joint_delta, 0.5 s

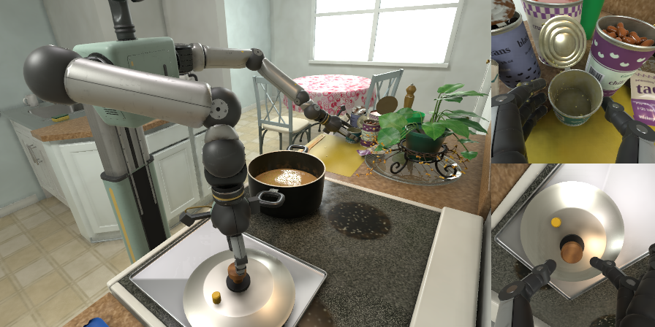R joints 105 42 -121 71 -73 17 -12, 622 -386 111, 1 0 -100, -65 76 0, 50, tips 0 -34 145, 23 102 129, 0 33 147, -23 101 131. L joints 85 53 -128 66 -8 -26 -141, 751 585 30, 75 37 -55, 45 -90 0, 81, tips 0 51 145, 23 -47 147, 0 -48 147, -23 -47 147. Torso joints 833. Base. Camera 850 -762 550, -40 80 -45, 91 42 -6

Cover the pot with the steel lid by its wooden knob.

R501501500502500499501501t500500500m500500500r500502498 L518562536604482446459501t500500500i500499500m500499500r500499500 B500500500
